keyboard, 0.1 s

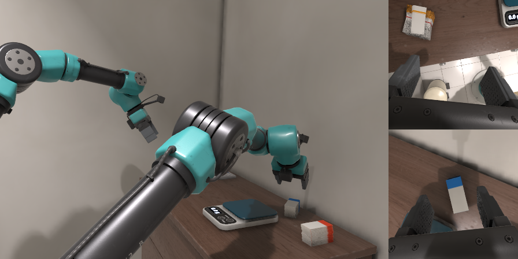R 323 281 972, 35 76 55, 84 1 -55, 68. L -148 182 1145, 56 83 3, 7 -1 -100, 94. Camera 1353, 1 13 99, 100 -4 0

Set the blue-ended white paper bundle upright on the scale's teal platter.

R> d2 f5 w3
